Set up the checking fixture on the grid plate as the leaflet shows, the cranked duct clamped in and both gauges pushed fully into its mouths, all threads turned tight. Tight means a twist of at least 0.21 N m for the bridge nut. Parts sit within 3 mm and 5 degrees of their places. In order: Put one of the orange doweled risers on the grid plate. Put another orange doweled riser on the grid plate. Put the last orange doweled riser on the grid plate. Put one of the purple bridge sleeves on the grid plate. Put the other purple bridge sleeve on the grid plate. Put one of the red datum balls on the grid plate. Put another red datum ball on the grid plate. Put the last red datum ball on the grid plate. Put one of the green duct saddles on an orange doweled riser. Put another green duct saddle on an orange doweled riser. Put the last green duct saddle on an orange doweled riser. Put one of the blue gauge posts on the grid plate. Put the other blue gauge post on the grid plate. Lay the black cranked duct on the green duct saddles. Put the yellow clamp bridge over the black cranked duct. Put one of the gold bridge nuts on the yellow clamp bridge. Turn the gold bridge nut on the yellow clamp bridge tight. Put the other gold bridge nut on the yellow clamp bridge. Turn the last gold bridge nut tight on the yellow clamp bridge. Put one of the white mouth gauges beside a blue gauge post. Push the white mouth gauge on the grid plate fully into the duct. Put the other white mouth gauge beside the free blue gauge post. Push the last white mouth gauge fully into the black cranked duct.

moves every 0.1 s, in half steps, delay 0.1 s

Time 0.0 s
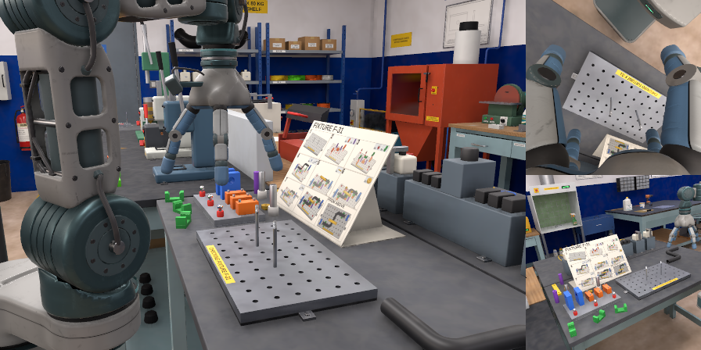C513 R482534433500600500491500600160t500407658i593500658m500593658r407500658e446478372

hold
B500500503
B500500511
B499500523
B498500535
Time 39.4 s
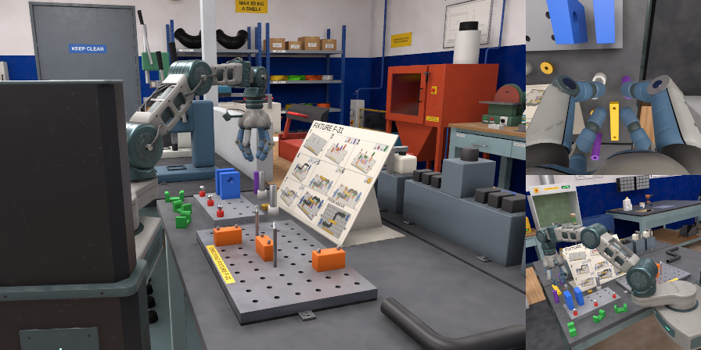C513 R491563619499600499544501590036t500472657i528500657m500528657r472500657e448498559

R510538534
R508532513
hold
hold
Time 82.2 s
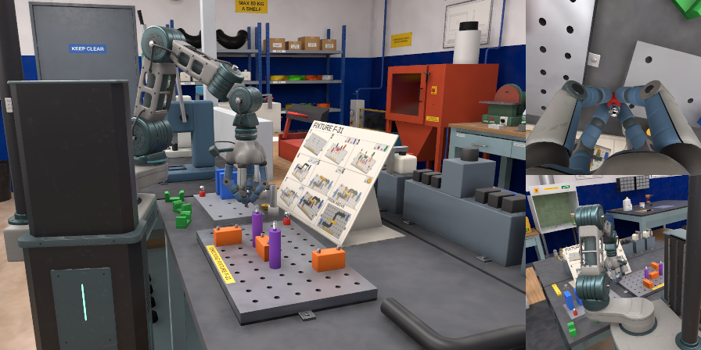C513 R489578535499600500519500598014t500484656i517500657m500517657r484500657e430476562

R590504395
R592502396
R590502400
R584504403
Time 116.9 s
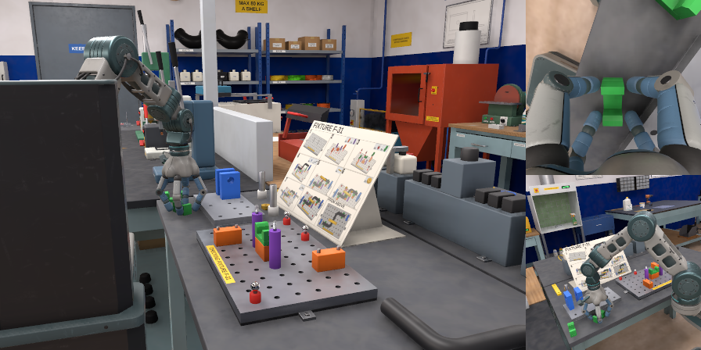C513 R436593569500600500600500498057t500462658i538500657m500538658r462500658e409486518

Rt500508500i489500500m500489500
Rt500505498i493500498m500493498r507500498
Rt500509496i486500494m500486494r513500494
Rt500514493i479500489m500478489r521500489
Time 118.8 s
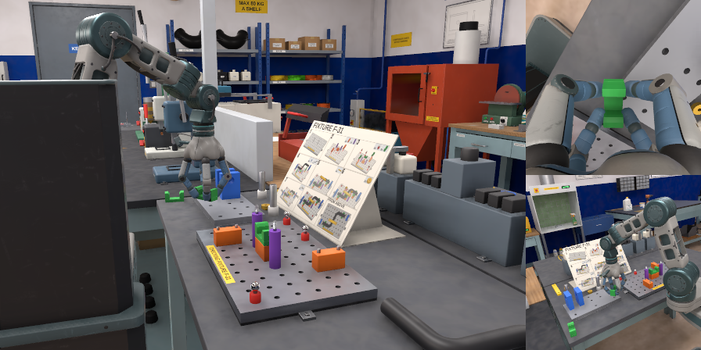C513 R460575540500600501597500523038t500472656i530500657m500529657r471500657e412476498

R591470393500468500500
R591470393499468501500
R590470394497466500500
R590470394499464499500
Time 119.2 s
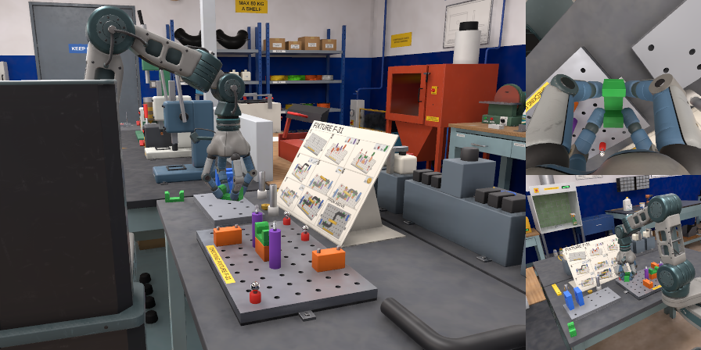C513 R479569518500600501589500545038t500472656i530500657m500529657r471500657e419474492

R590470394499466499500
R591470393500466500500
R590470394500466500500
R589470393499468499500
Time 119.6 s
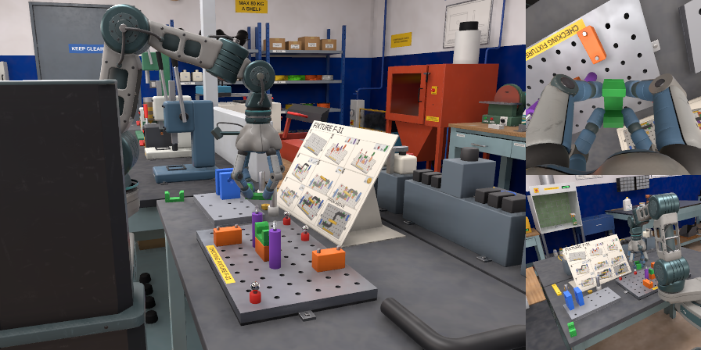C513 R499562495500600501575500566038t500472656i530500657m500529657r471500657e430474488

R586476398499470499500
R583482404499474499500e577518469
R575496411499478499500e576522467
R565510420499482499500
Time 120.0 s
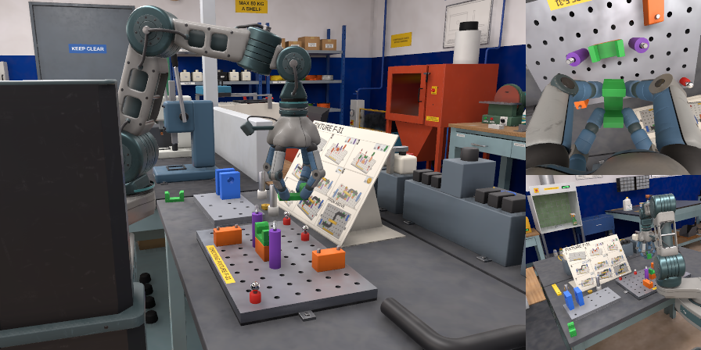C513 R517557473500600500559500581038t500472656i530500657m500529657r471500657e447476481

R556528434500484500500
R546544446500486500500
R532560464499490499500
R519566477499492499500
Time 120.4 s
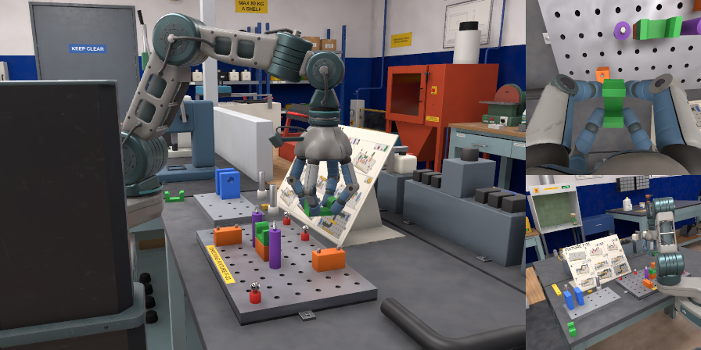C513 R529562459499600501548500588038t500472656i530500657m500529657r471500657e461481474

R507560490499494499500
R503546497
R499526501
Rt500512495i480499491m500479490r521499490
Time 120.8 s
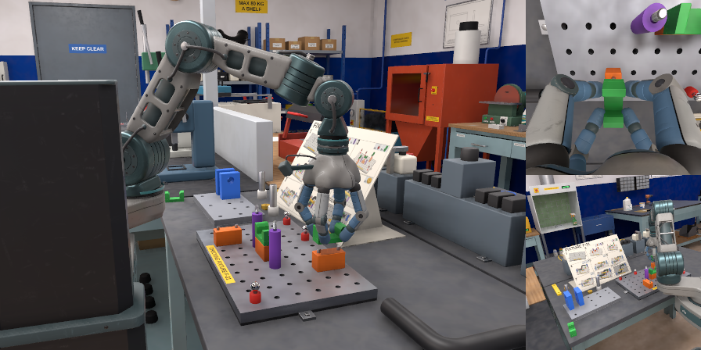C513 R532574456500600500544500590038t500472656i530500657m500529657r471500657e467484472

hold
R500498500
Ri480499491r520499491
R500500500501498499500i480499491r520499491
R499502499501496499500i480499491r521499491
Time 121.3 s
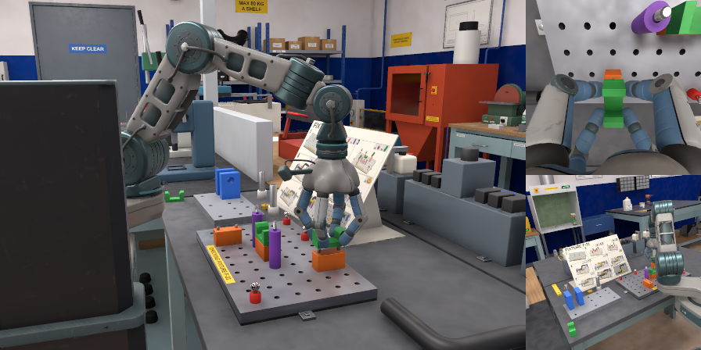C513 R532576456500600500545500590038t500472656i530500657m500529657r471500657e467484472

R497506497i480499491r521499490
R499508499500498500500i480499491r521499490
R500508500i480499491r521499490
R500508500i480499491r521499490
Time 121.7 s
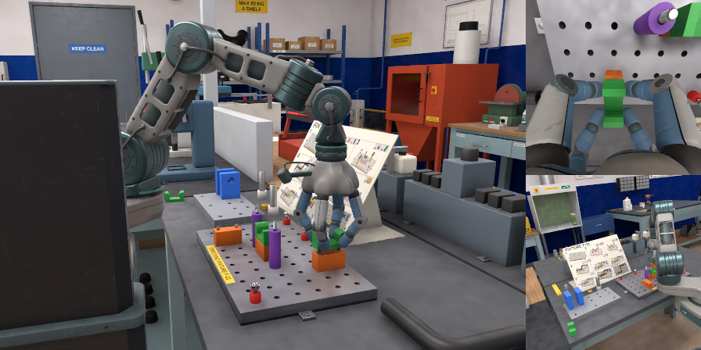C513 R532577455501600500543499590038t500472656i530500657m500529657r471500657e467484472

R500508500i480499491r521499490
R500508500i480499491r521499490
R500506500i480499491r521499490
Ri480498491r521499490
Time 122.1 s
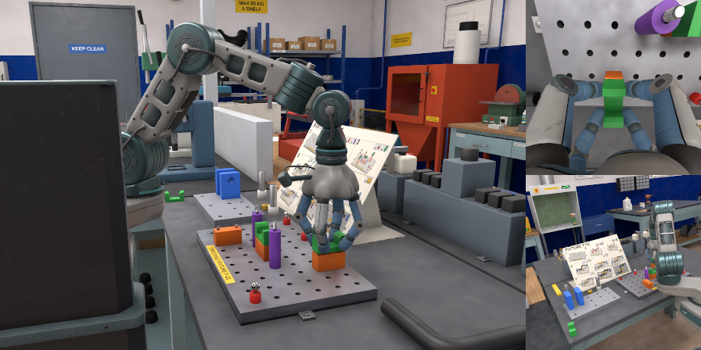C513 R532578455500600500543499591038t500472656i530500657m500529657r471500657e467485472

Ri480498491r521498490
Ri480498491r521498490
Ri480498491r521498490
Rt500509497i485499494m500484493r516499494
Rt500503499i495500498m500494498r505500498
Rt500499500i501500500m500501500r499500500
Rt500497500i503500500m500503500r497500500
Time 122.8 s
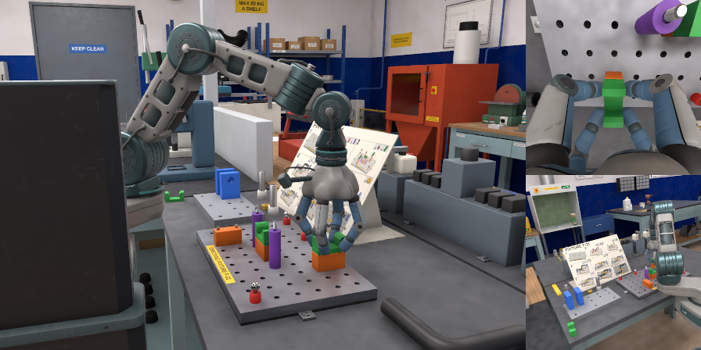C513 R532579455501600500543499591039t500471657i530500657m500529657r470500657e467485472

Rt500495500i505500500m500505500r495500500
Rt500487500i512500500m500512500r488500500
Rt500487500i513500500m500513500r487500500
Rt500492500i508500500m500508500r492500500
Ri502500500
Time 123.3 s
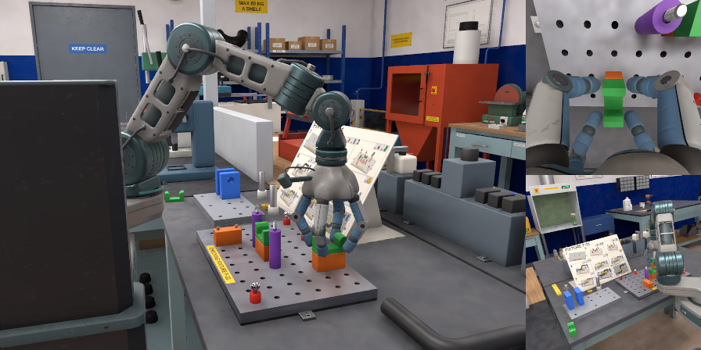C513 R532579455501600500543499591061t500459657i541500657m500540657r460500657e467485472

hold
R499496501r501500500
R499472501
R499446501t500504500i496500500m500496500r504500500
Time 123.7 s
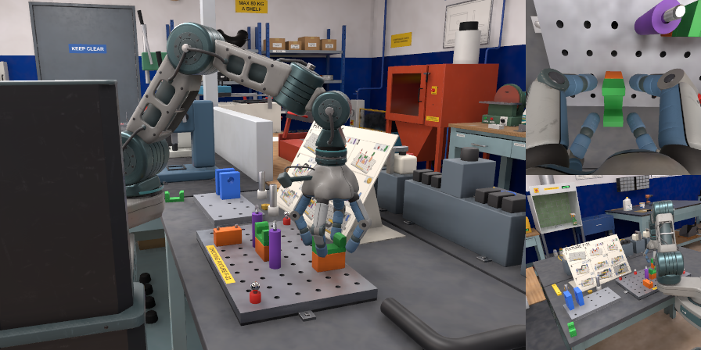C513 R532578455500600500543499590067t500457657i543500657m500543657r457500657e467485472

R494426505r504500500
R488422517501500501500i496500500m500496500
R475432535503502500500i496500499m500496499r504500499
R461448552503502500500t500506498i489500497m500489497r511500497
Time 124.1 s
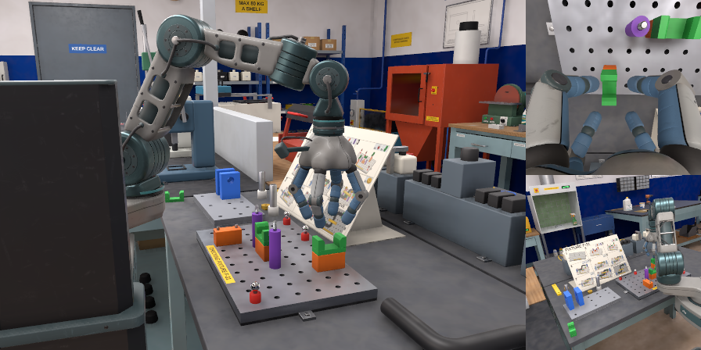C513 R530563458501600501543499590059t500461657i539500657m500539657r461500657e462481473

R447466572503502500500t500502500i496500499m500496499r504500499
R436484587503502500500t500508498i489500497m500489497r511500497
R426500599504502502500t500498502i506500502m500505502r494500502
R421510606506502500500i506500502m500506502r494500502
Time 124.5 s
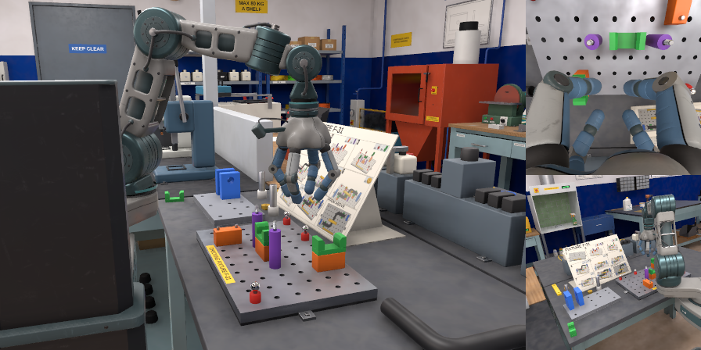C513 R518557474501600503544497590046t500466656i531500655m500531655r469500655e449477480

R418516612506502500500t500495502
R417518613506504500500
R415518612506504500500
R415518612506504500500
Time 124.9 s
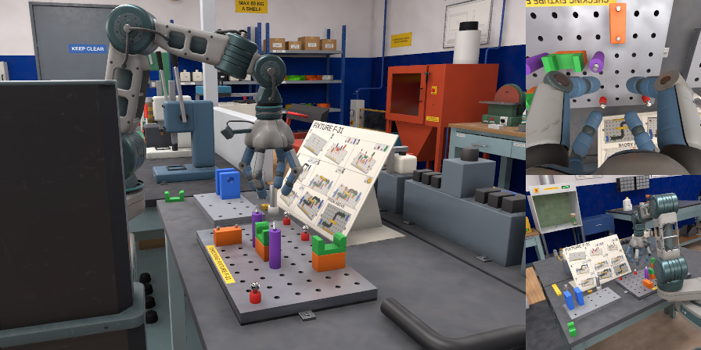C513 R501560497502600506546494588057t500462658i538500657m500538657r462500657e433474486

R417518613506502500500
R417516613506502500500
R417516613507504499500
R415518612507504499500
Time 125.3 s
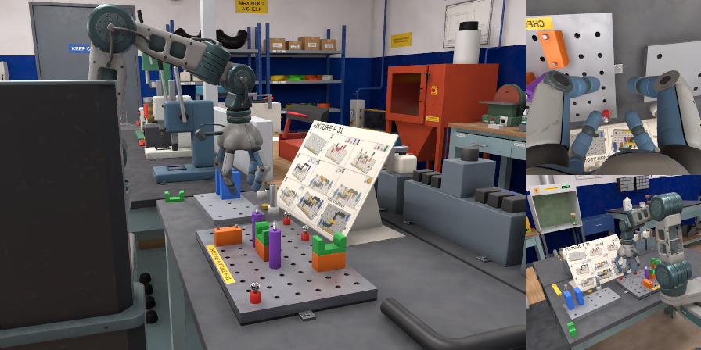C513 R483564521502599510548490587057t500462658i538500657m500538657r462500657e420474490

R417518613507504499500
R417518613507504502500
R417518613507504502500
R418518612507502499500
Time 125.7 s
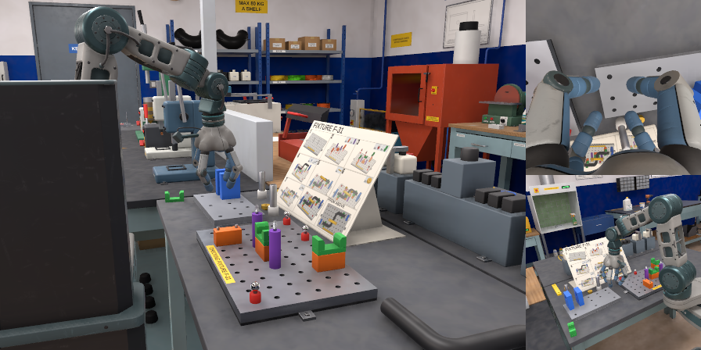C513 R465568545503599514551487585057t500462658i538500657m500538657r462500657e412474494

R417518613507502499500
R417518613507504499500
R418516615507504499500
R418516615506502500500e478526559
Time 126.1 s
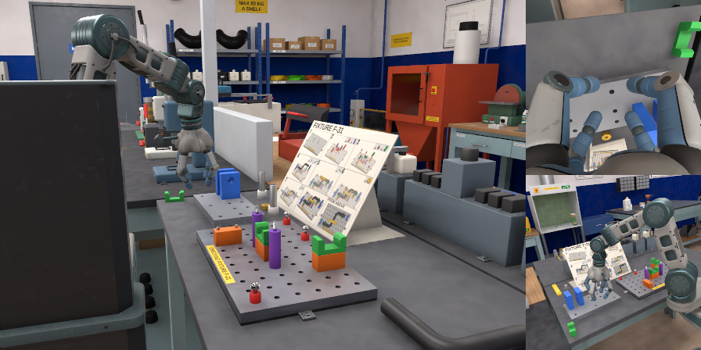C513 R447572569504598518553483583057t500462658i538500657m500538657r462500657e409476502

R420518613506502500500
R423518608506502500500
R435520594
R448522576504500499500
